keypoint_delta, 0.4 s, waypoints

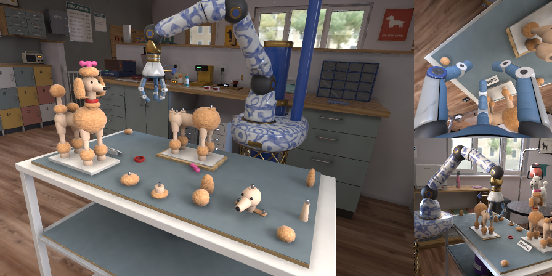R -216 173 1036, -1 100 0, 3 0 -100, 40, tips 0 -31 146, 23 14 145, -23 13 145. Base. Camera 385, 2 31 95, 100 -5 0

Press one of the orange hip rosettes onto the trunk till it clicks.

R394565582498500511499499485t500496502i506504502m493504502 B500500500
